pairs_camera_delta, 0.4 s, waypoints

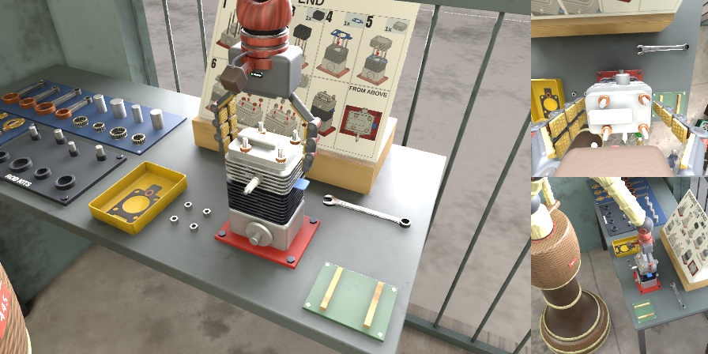R 2 -33 644, 1 79 62, 89 27 -36, 126. Camera 542, -1 -78 -62

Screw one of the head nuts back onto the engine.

position x=-13 y=-82 z=-65 rotation rx=+0.3 ry=+0.2 rz=+0.1
